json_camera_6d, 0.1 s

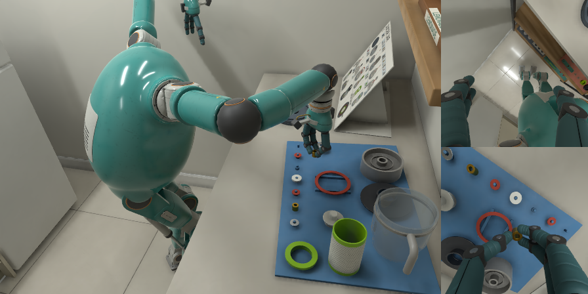R 282 11 1036, 9 80 59, -39 -52 76, 6, tips 0 -11 145, 12 13 146, -12 13 147. L -100 -451 1424, 10 79 60, 40 52 -75, 126, tips 0 75 145, 12 -74 147, -12 -74 147. Base. Camera 767, -9 -79 -60
{"right": {"position": [0.282, 0.011, 1.036], "rotation": [-0.916, 0.302, -0.264, -0.390, -0.519, 0.760], "gripper": 0.006, "thumb": [0.000, -0.011, 0.145], "index": [0.012, 0.013, 0.146], "middle": [-0.012, 0.013, 0.147]}, "left": {"position": [-0.100, -0.451, 1.424], "rotation": [0.912, -0.312, 0.267, 0.399, 0.523, -0.753], "gripper": 0.126, "thumb": [0.000, 0.075, 0.145], "index": [0.012, -0.074, 0.147], "middle": [-0.012, -0.074, 0.147]}, "base": [0.000, 0.000, 0.000]}

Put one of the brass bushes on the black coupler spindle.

{"right": {"position": [0.280, -0.032, 1.067], "rotation": [-0.964, 0.215, -0.154, -0.251, -0.563, 0.787], "gripper": 0.000, "thumb": [0.000, -0.001, 0.141], "index": [0.012, 0.004, 0.143], "middle": [-0.012, 0.005, 0.144]}, "left": {"position": [-0.100, -0.451, 1.424], "rotation": [0.912, -0.312, 0.267, 0.399, 0.522, -0.754], "gripper": 0.126, "thumb": [0.000, 0.075, 0.145], "index": [0.012, -0.074, 0.147], "middle": [-0.012, -0.074, 0.147]}, "base": [0.000, 0.000, 0.000]}
